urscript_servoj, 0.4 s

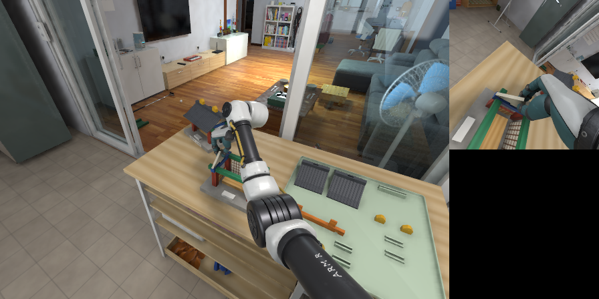R joints 59 3 60 25 -85 -38, 690 -186 149, 6 -1 -100, 76 65 4, 3, tips 15 37 124, 24 54 126, 7 55 125, -10 43 56, -22 42 51. Torso joints 354. Base. Camera 94 -27 630, 77 -22 -60, -27 -96 1
servoj([1.0361, 0.0459, 1.0423, 0.4399, -1.4867, -0.6698])
rq_move(248)
set_thumb([0.015, 0.037, 0.124])
set_index([0.024, 0.054, 0.126])
set_middle([0.007, 0.055, 0.125])
set_ring([-0.010, 0.043, 0.056])
set_little([-0.022, 0.042, 0.051])
set_torso([0.354])
set_base([0.000, 0.000, 0.0000])

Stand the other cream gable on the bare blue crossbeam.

servoj([1.0553, 0.0580, 0.9966, 0.4801, -1.4850, -0.6621])
rq_move(255)
set_thumb([0.018, 0.055, 0.118])
set_index([0.022, 0.045, 0.123])
set_middle([0.006, 0.047, 0.121])
set_ring([-0.011, 0.042, 0.056])
set_little([-0.021, 0.041, 0.052])
set_base([0.000, 0.000, 0.0001])
